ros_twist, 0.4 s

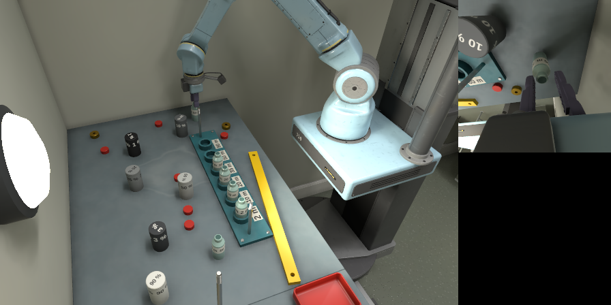R 456 -299 78, 1 0 -100, 0 -100 0, 30. Camera 710 698 736, -27 -71 -65, -94 35 0

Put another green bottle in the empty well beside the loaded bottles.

twist: {linear: {x: 0.001, y: -0.004, z: -0.005}, angular: {x: 0.00, y: 0.00, z: 0.00}}
gripper: {position: 0.030}
